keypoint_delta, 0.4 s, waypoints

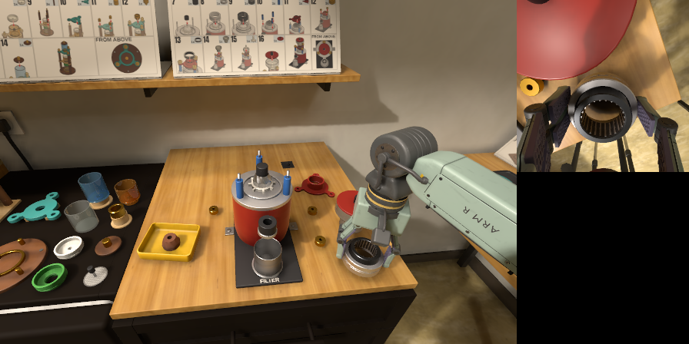R 220 441 332, 0 100 0, 93 0 -37, 77. Base. Head -1 35. Camera 475, 0 58 82, 100 0 0

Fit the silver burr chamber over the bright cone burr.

R476362511504500487497500513 E500500
